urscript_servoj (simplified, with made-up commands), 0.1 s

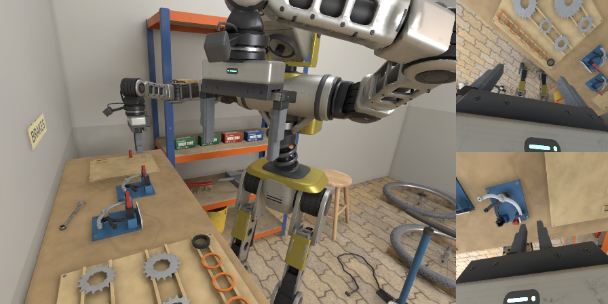R joints -39 77 45 122 85 -99 50, 298 -418 988, 0 2 -100, -45 -89 -2, 21. L joints 115 26 -93 80 -69 101 -124, 477 112 1167, 0 0 -100, 0 -100 0, 110. Torso joints 447. Base. Camera 785 310 1283, -77 -54 -34, -59 81 4
right: servoj([-0.6795, 1.3428, 0.7805, 2.1291, 1.4875, -1.7249, 0.8687])
right: rq_move(206)
left: servoj([1.9986, 0.4491, -1.6305, 1.3984, -1.2094, 1.7590, -2.1680])
left: rq_move(0)
set_torso([0.447])
set_base([0.000, 0.000, 0.0000])

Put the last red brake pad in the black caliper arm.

right: servoj([-0.6884, 1.1661, 0.9046, 2.0498, 1.3789, -1.8567, 0.6365])
right: rq_move(194)
set_base([0.000, 0.000, 0.0001])
